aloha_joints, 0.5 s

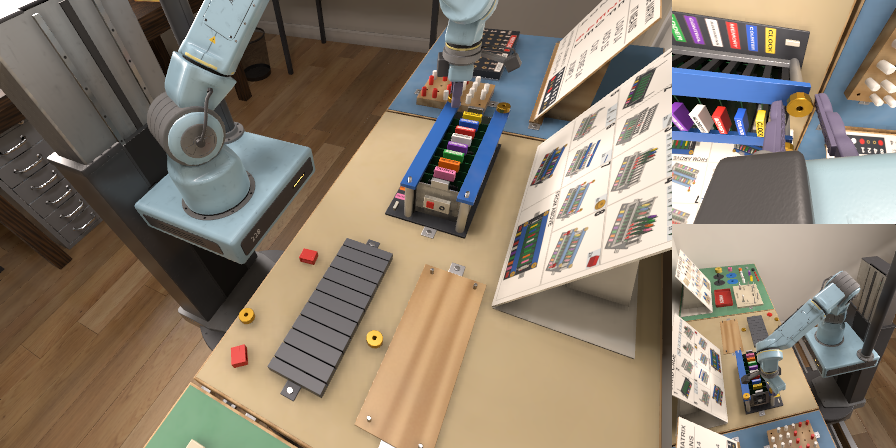R joints -65 41 -42 95 13 65 156, 485 328 113, 1 -1 -100, -32 95 -2, 31. Torso joints 460. Base. Camera 632 -383 567, -38 53 -76, 88 46 -11
[-1.132, 0.720, -0.727, 1.658, 0.228, 1.139, 2.723, 0.43, 0.460, 0.000, 0.000, 0.000]

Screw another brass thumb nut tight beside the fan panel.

[-1.014, 0.684, -0.540, 1.625, 0.098, 1.099, 2.223, 0.43, 0.460, 0.000, 0.000, 0.000]
